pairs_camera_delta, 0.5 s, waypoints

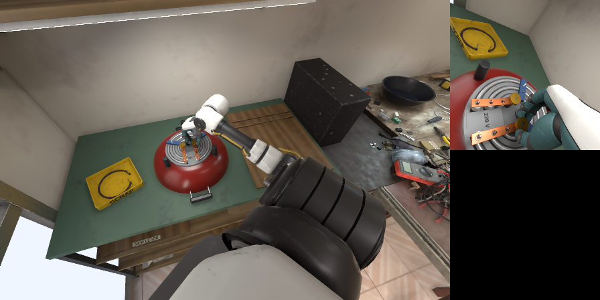R -131 -36 786, 0 64 77, -92 -31 26, 16, tips 13 31 124, 24 62 125, 6 64 125, -10 40 58, -22 41 53. Base. Head -51 51. Camera 732, 0 -63 -78

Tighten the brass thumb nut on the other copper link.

position x=+0 y=+0 z=-1 rotation rx=+0.5 ry=+37.8 rz=+47.0 grip=-15 thumb thumb_x=+3 thumb_y=+13 thumb_z=-3 index index_x=-1 index_y=-7 index_z=-2 middle middle_x=+0 middle_y=-7 middle_z=-2 ring ring_x=-1 ring_y=+1 ring_z=-2 little little_x=+0 little_y=+1 little_z=-1 | base forward=+0 left=+0 turn_left=+0.0
